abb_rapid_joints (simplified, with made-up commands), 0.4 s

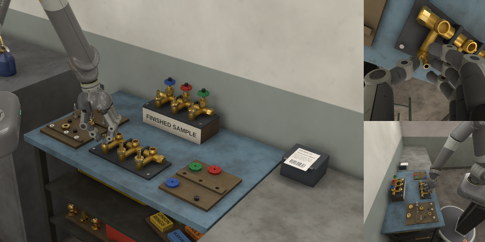R joints -50 26 -21 136 0 15 47, 417 167 80, 16 -6 -98, 91 -38 17, 19, tips 0 -20 175, 30 15 176, 0 22 178, -30 16 177. Torso joints 809. Base. Camera 324 -1283 917, 22 85 -48, 97 -24 2
MoveAbsJ [-49.8,25.9,-20.6,136.5,0.3,15.1,46.7], v10, fine, tool0;
g_MoveTo 19.0;
Set_thumb [0.0,-20.4,175.4];
Set_index [30.3,15.0,176.5];
Set_middle [0.0,21.9,178.4];
Set_ring [-30.3,15.7,176.5];
Set_torso [809.5];
Set_base [0.0,0.0,0.0];

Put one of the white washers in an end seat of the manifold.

MoveAbsJ [-43.7,19.9,-14.5,135.6,-3.6,23.4,33.5], v100, fine, tool0;
g_MoveTo 22.8;
Set_thumb [0.0,-23.2,175.3];
Set_index [30.3,22.0,177.5];
Set_middle [0.0,22.4,177.3];
Set_ring [-30.3,21.7,177.5];
Set_base [-0.1,0.0,0.0];
